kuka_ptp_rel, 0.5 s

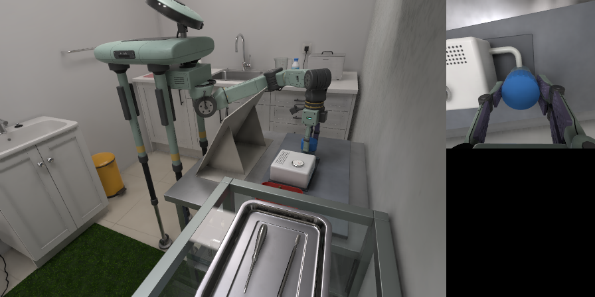R joints -37 104 79 93 76 100 132, 741 -99 102, 0 0 -100, 17 98 0, 58. Torso joints 618. Base. Camera 816 -965 544, -41 78 -48, 90 43 -6

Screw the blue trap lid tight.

PTP_REL {A1 0.10, A2 -1.33, A3 -1.19, A4 0.43, A5 1.47, A6 1.03, A7 29.01}
GRIP(70.0)
